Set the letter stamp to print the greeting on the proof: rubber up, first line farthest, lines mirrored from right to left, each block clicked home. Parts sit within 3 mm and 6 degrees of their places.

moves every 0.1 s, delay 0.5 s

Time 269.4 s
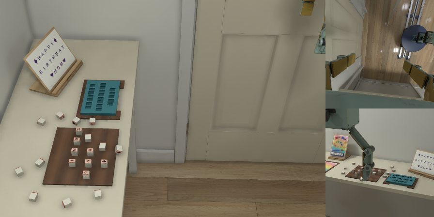C545 R607679512500600500499500400176e627504439

hold
B504500500
B513500500
B526500500
B538500500
B548500500
B555500500
B559500500
B560500500
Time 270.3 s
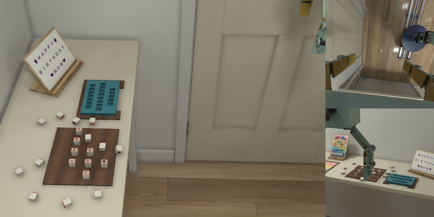C545 R604679512499600500499500400176e625504439

B557500500
B551500500
B543500500
B533500500
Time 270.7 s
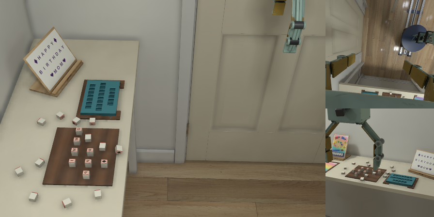C545 R580679513500600500499500400176e600504440

B520500500
hold
hold
hold
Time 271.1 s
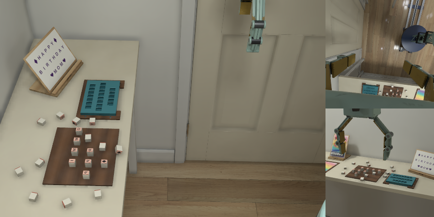C545 R557679513500600500499500400176e577504440

hold
hold
hold
R493501498500502500500
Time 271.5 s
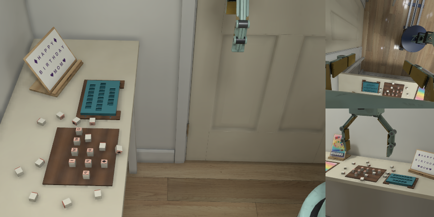C545 R552679513501600500499500400176e572504440

R485502496500505500500
R472503492500510500500
R462504489500514500500
R455505486500516500500
R453505486500516500500
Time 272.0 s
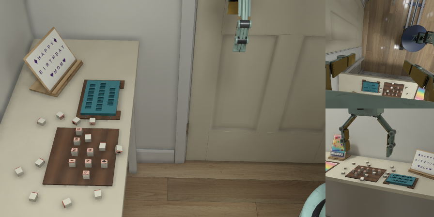C545 R552679513500600500499500400176e572504440

R453505486500516501500
R453505486500516502500
R453505486500516502500
R453505486499517502500
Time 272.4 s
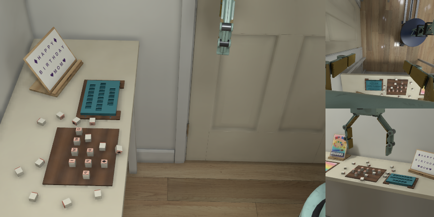C545 R539681509501600500482500402176e563505439

R452505485499517502500
R452506486499516502500
R452505486500516502500
R453505486500516502500
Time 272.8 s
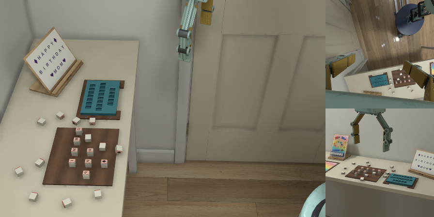C545 R519683503501600501458501409176e551507436

R454505486500516502500
R458505488500515502500
R468504491499511502500
R480502494499506502500
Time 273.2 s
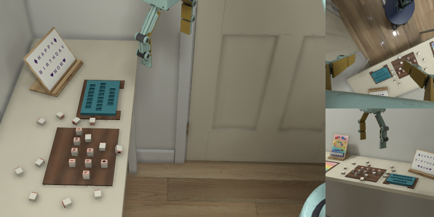C545 R501684498501600500439501421176e542509435

R491503498500503502500
R497504500
R501503500
R501502501
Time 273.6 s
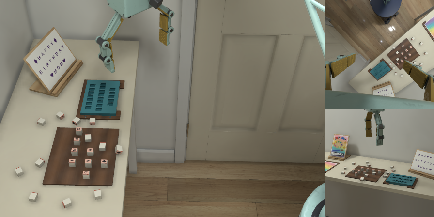C545 R481687492501600501422502438176e530513432

hold
hold
hold
R497508494500503500489
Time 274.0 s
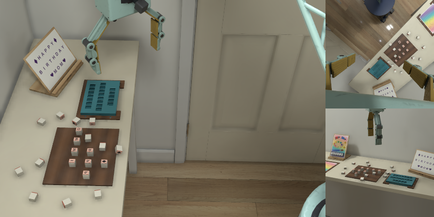C545 R476688491501600500418501443176e527515432

R494518487500506500463
R490531478500509500500
R488538472500512500460
R487543469500513500461
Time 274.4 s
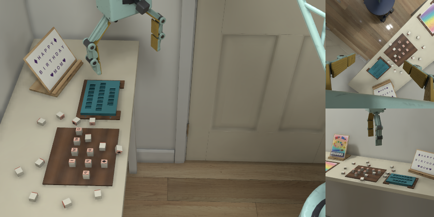C545 R476688491500600500418500443176e527515433

R487543468500513500460
R487543469500514501464
R487543468500514501460
R487543469500514501468
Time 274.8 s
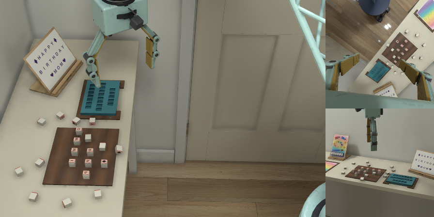C545 R473698484500600500412500452146e523518433

R487543469500514501460
R486542469499513501472
R487541470499513501475
R490533476500510501500
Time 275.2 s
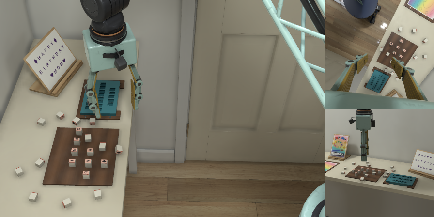C545 R467719469501600500403501474081e506529433

R493523483500507501500
R497512492
R499506497499501501500
R500502500
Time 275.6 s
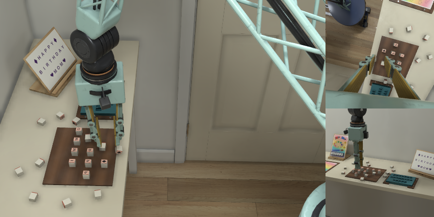C545 R461735458501600500400501492035e495539433

R500501500
hold
hold
R500503500
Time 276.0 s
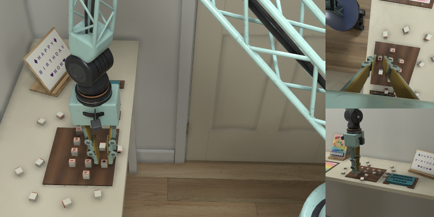C545 R459744451501600500400501501028e486547431

R500507500
R499509501
R499508500
R500505500
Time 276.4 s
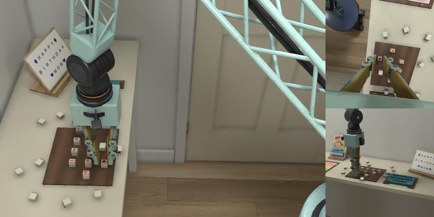C545 R459745451500600500400500501028e487547432

R500503500
hold
hold
hold
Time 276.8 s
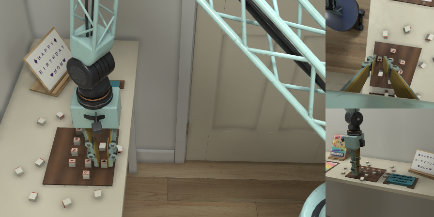C545 R459748452500600500400500501028e485550433

R500500500500500501482
hold
hold
hold
hold
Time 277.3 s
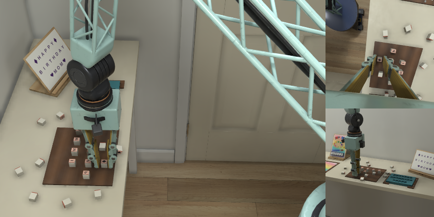C545 R459749452500600500400500501028e485551433

hold
R500496500
R500490500
R499483505
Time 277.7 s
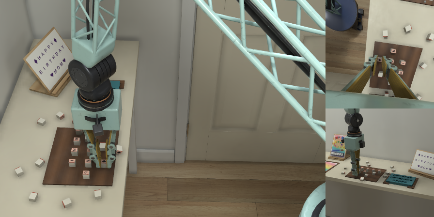C545 R459749452499600500400499501018e485550433

R496479513
R492483526
R487491539
R484499548
R483501550
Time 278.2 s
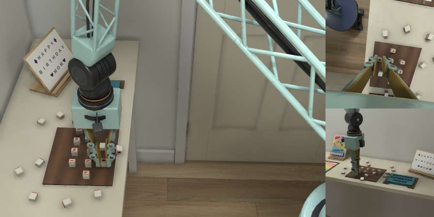C545 R459746452499600500400499501017e487547432

R483501550
R484501549
R484500549
R484500549
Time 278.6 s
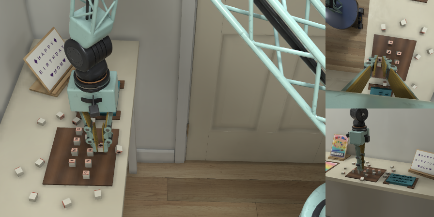C545 R455740462500600500400500501017e490546436

R483501549
R483502549
R486502541
R492504526
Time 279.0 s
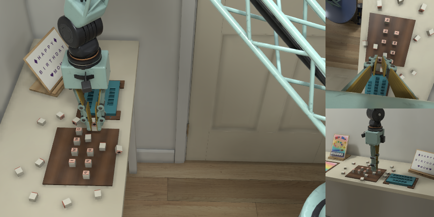C545 R447740486500600498400500501017e493555448

R496507511503500501500
R499509503
R500509500
R500507499
